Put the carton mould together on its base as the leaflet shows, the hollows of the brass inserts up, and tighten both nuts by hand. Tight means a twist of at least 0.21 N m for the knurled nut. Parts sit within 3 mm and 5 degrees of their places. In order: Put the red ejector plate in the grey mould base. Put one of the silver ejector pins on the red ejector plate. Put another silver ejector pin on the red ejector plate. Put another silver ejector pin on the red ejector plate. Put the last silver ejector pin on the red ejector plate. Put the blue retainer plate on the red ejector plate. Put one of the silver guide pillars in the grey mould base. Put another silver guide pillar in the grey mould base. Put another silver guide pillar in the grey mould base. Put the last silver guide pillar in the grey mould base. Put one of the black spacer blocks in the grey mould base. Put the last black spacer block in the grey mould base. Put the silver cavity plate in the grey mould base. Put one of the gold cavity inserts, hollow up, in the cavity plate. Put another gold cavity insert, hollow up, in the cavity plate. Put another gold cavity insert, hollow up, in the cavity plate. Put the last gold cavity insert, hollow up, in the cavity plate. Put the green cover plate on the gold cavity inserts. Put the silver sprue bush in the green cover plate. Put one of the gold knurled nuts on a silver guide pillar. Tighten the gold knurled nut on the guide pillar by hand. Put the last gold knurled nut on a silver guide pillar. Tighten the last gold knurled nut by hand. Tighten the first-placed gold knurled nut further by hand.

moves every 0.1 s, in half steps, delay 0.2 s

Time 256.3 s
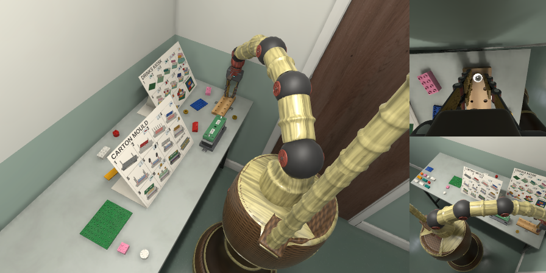C549 R567738550501600500589500455027e576613460

hold
hold
hold
hold
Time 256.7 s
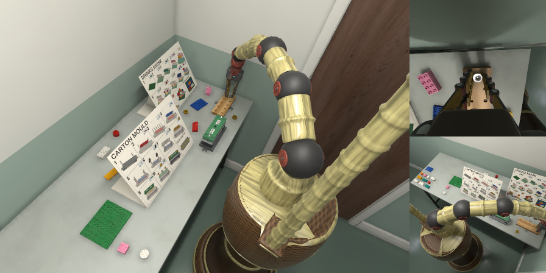C549 R567738550501600500589499455024e576613460

R501472496
R499446494
R496418484
R491404469
R485404451
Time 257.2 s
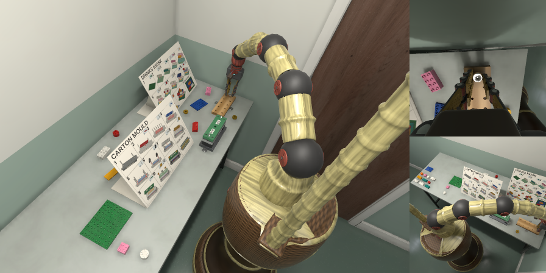C549 R567733550500600500589500455024e576609459

R477416433
R471434417
R469446410
R469462402
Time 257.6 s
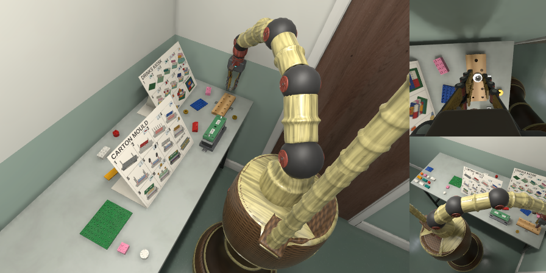C549 R564715540500600501589500455024e575590450

R466474397
R466484395
R466490395
R466496395
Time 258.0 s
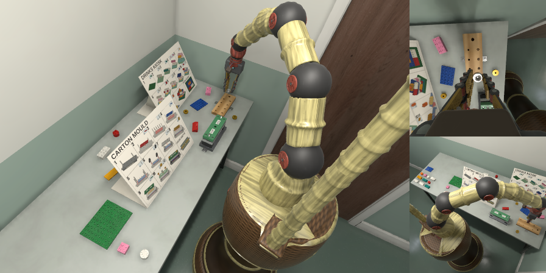C549 R557707520501600501589500455024e572573437

R464498394
R466500395
R466502397
R466506397
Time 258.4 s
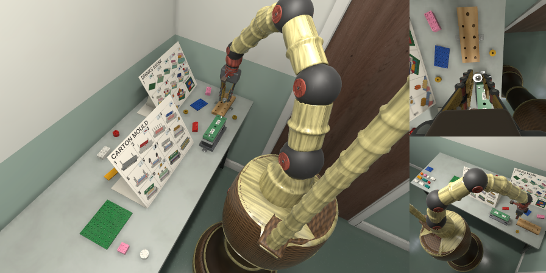C549 R549706498501600501589500455024e569564424

R467510399
R472518406
R476526422
R485532453
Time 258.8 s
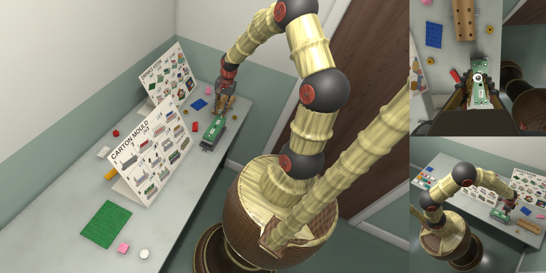C549 R542708476501600501589500455024e566558413

R495530480
R499516496
R500504498
hold
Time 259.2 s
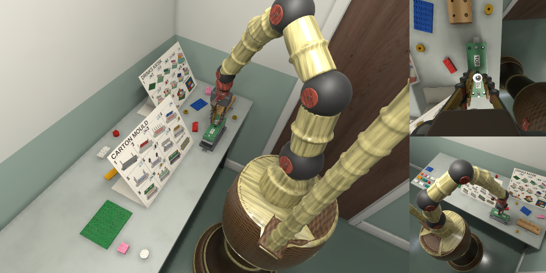C549 R538715465501600500589499455024e563559411

hold
R502500499
R502504499
R500506498
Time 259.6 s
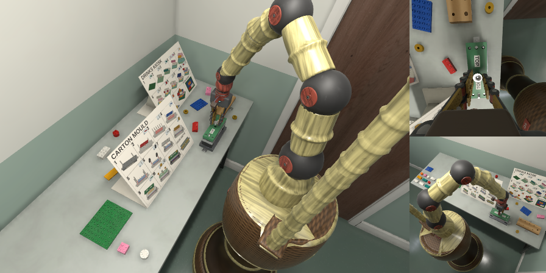C549 R538716465500600500589500455024e563559412

R500502498
R500502498
R501502496
R501502496
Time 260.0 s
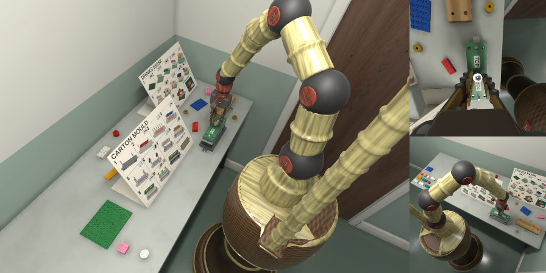C549 R538717466500600500589500455024e562560413

R500502498
R500504498
R501508496
R501510496
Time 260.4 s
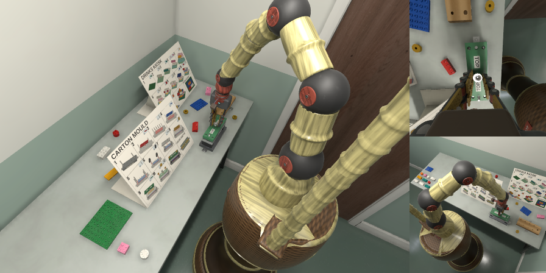C549 R538718466500600500589500455024e562561413

R500510498
hold
R500498498
hold
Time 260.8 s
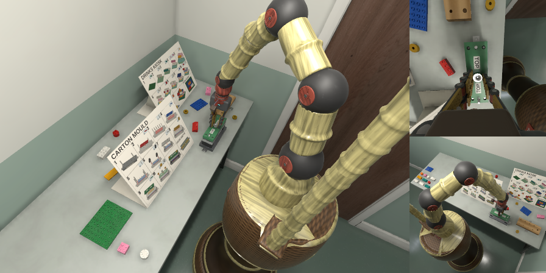C549 R539721465500600500589500455024e561563415

hold
R501498496500500500511
hold
hold
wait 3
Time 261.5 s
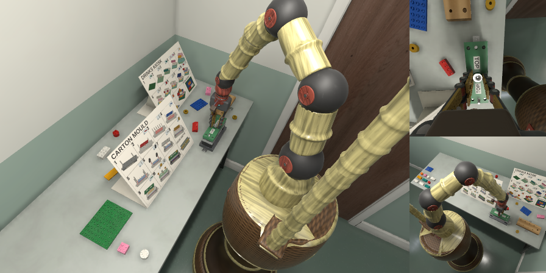C549 R539721465500600500589500455027e561563415

hold
hold
hold
R500496498
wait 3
R502478500
R509462506500500500505
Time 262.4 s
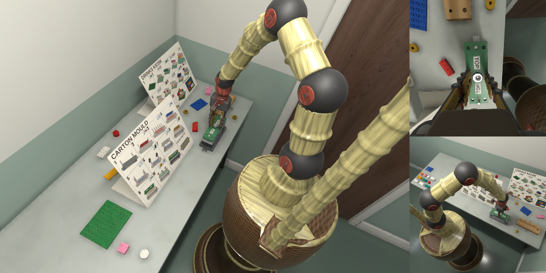C549 R539721465500600500589500455035e561563415

R526456527
R546464546
R558472568
R564482575
